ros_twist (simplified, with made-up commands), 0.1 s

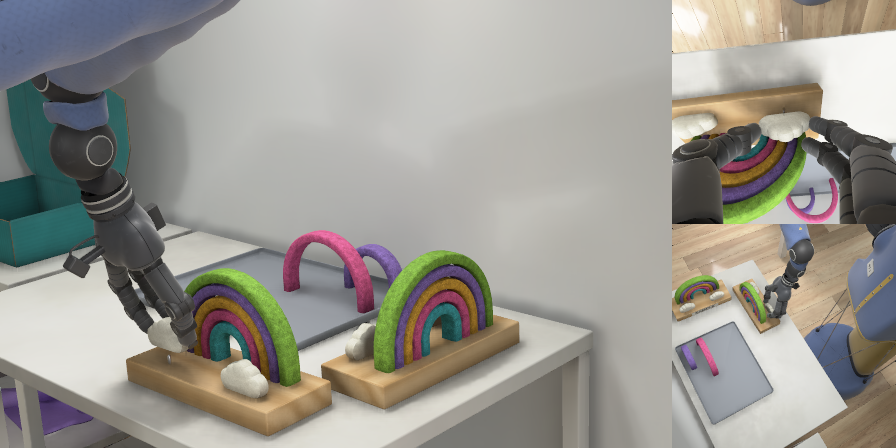R 551 -25 889, 32 14 -93, -26 96 6, 57, tips 0 -41 177, 15 41 179, -15 35 178. Camera 280 -1357 1389, 34 90 -27, 93 -37 -6

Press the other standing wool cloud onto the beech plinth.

twist: {linear: {x: -0.008, y: 0.001, z: -0.006}, angular: {x: 0.10, y: 0.00, z: 0.00}}
gripper: {position: 0.041}
thumb: {thumb_x: 0.000, thumb_y: 0.000, thumb_z: 0.000}
index: {index_x: 0.000, index_y: 0.000, index_z: 0.000}
middle: {middle_x: 0.000, middle_y: 0.000, middle_z: 0.000}
